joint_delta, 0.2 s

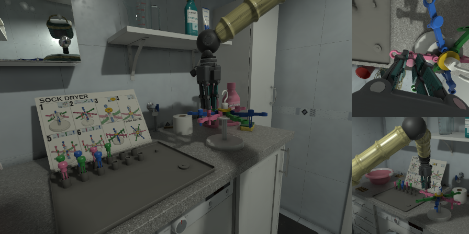R joints 138 41 26 105 120 58 49, 732 -336 202, 1 -1 -100, -24 -97 0, 20. Torso joints 753. Base. Camera 326 224 307, 71 -67 -22, -69 -72 -5

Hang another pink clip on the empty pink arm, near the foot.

R489497494502493481504480 B500500500
